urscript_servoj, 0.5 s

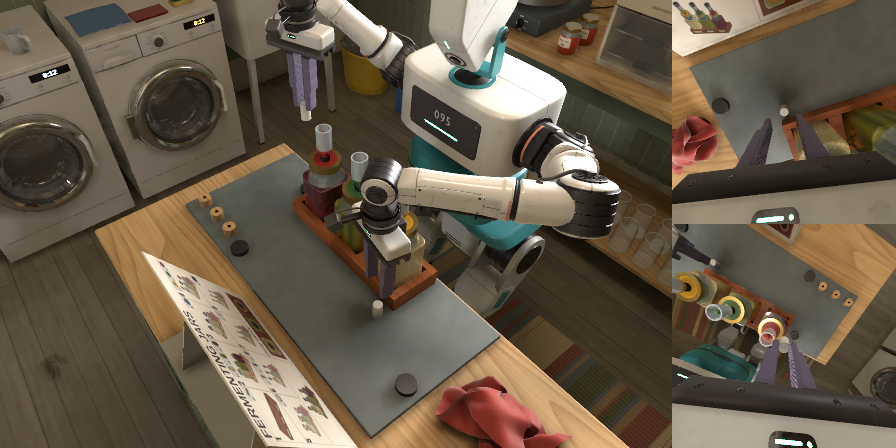R joints 140 30 -99 81 -49 112 -143, 394 -161 1218, 0 -1 -100, 34 -94 1, 19. L joints 122 35 -111 95 -64 87 -136, 466 171 1007, -1 0 -100, -18 -98 0, 45. Torso joints 314. Base. Camera 887 641 1824, -40 -57 -72, -80 60 -3
servoj([2.4485, 0.5221, -1.7248, 1.4219, -0.8484, 1.9605, -2.5033]) # right
rq_move(218) # right
servoj([2.1300, 0.6077, -1.9353, 1.6539, -1.1213, 1.5229, -2.3705]) # left
rq_move(166) # left
set_torso([0.314])
set_base([0.000, 0.000, 0.0000])

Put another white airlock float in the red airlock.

servoj([2.4698, 0.4638, -1.6992, 1.4373, -0.7893, 1.9382, -2.4169]) # right
rq_move(255) # right
servoj([2.0635, 0.6212, -1.9753, 1.7109, -1.1892, 1.4262, -2.3405]) # left
set_torso([0.315])
set_base([0.000, 0.000, 0.0001])
